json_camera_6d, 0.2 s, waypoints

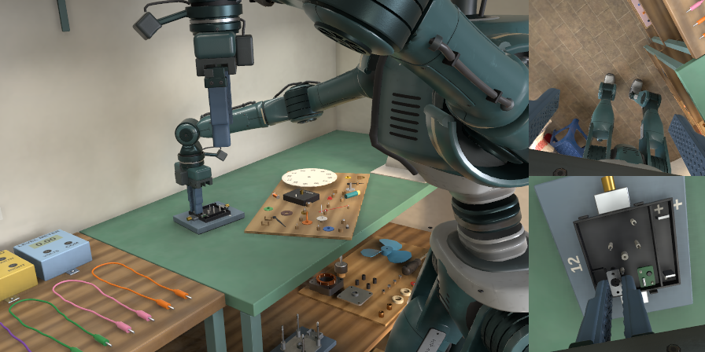R -182 85 1443, 5 95 32, 64 21 -74, 12. L -54 -66 711, 5 95 32, -3 -32 95, 110. Base. Camera 571, -5 -95 -32
{"right": {"position": [-0.182, 0.085, 1.443], "rotation": [0.768, -0.238, 0.594, 0.638, 0.214, -0.740], "gripper": 0.012}, "left": {"position": [-0.054, -0.066, 0.711], "rotation": [-0.998, 0.062, -0.013, -0.032, -0.318, 0.947], "gripper": 0.110}, "base": [0.000, 0.000, 0.000]}

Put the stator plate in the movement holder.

{"right": {"position": [-0.181, 0.086, 1.444], "rotation": [0.767, -0.239, 0.595, 0.639, 0.213, -0.739], "gripper": 0.009}, "left": {"position": [-0.054, -0.066, 0.711], "rotation": [-0.998, 0.062, -0.013, -0.032, -0.318, 0.947], "gripper": 0.110}, "base": [0.000, 0.000, 0.000]}
